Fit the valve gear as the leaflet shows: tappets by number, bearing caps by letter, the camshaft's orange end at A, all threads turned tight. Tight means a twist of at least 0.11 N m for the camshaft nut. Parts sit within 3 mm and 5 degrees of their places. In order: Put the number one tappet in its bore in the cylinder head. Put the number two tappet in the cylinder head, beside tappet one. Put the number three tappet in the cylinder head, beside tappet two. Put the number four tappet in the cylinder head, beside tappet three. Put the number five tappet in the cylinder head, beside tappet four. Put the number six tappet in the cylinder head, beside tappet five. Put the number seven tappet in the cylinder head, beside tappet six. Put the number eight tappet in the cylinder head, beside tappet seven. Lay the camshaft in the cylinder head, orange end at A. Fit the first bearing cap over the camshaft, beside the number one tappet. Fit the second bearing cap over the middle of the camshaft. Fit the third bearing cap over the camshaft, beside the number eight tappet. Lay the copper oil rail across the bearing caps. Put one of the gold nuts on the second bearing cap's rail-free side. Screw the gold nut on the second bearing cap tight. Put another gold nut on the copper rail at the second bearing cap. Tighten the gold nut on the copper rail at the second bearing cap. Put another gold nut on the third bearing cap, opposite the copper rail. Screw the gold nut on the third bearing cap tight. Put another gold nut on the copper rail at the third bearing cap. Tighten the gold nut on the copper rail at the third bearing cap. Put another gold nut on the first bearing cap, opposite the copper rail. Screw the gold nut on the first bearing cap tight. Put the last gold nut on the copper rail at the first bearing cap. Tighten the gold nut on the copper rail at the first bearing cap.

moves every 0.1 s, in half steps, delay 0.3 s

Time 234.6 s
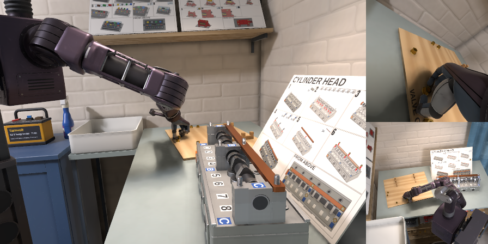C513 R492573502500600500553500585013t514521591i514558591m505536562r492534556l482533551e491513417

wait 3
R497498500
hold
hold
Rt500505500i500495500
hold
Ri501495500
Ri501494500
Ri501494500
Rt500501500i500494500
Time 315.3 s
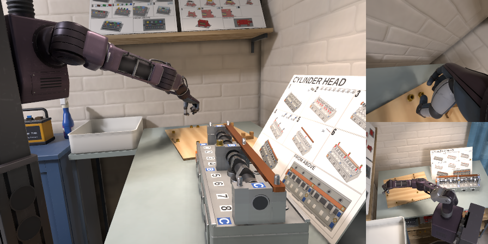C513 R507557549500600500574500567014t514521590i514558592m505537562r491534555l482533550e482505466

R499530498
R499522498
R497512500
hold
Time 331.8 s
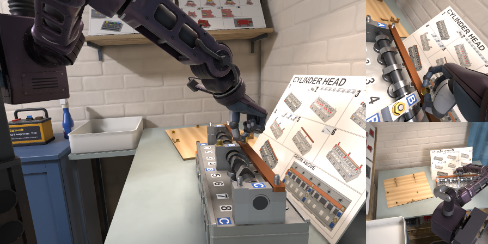C513 R534541379500600500586500551001t508529591i521547592m506538558r492534552l482533547e463462343

Rt505506497
Rt502499499i498501499
Rt501498499i499504499
Rt501497499i500505499
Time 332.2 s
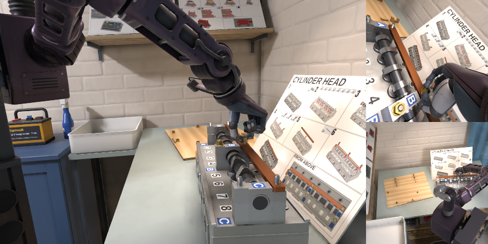C513 R534541379500600500586500551003t514527591i517549592m506538558r492534553l482533547e463462343

Rt498498500i502503500
Rt494499500i506501500
Rt490501500i509498500
Rt490502500i507497500
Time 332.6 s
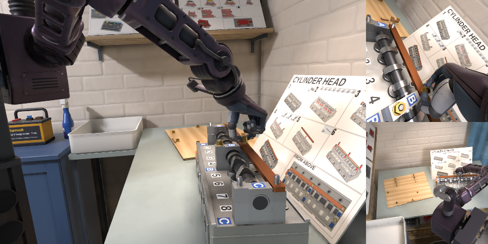C513 R534541379499600500586501551007t516526590i515552591m506538558r492534553l482533547e464462343

Rt495504500i503495500
Rt501506500i499493499
Rt505508499i496492498
Rt507506499i496493498
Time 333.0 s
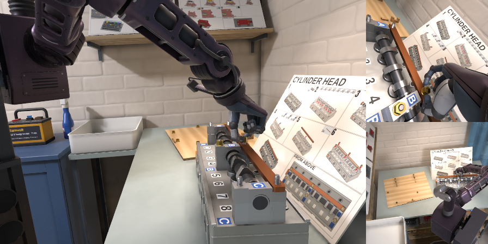C513 R534541379500600500586500551007t507525590i523552592m506538558r492534553l482533547e464462343

hold
Rt506505498
Rt506505497i496495496
hold
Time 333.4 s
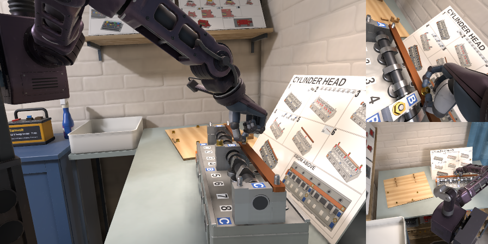C513 R534541379500600500586500551000t507530590i522546592m506538558r492534553l482533547e463462343

Rt507505497i496495497
Rt507506497i496495497
hold
Rt505506497
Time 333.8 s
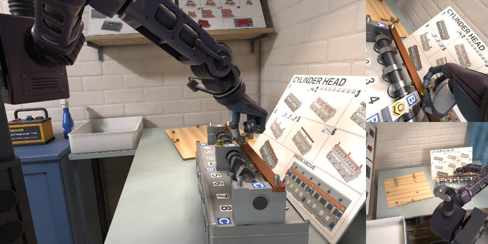C513 R534541379500600500586500551002t509528591i521547592m506538558r492534553l482533547e463462343

Rt502500499i498500499
Rt502498499i499503499
Rt501497499i499505499
Rt500498500i501504500
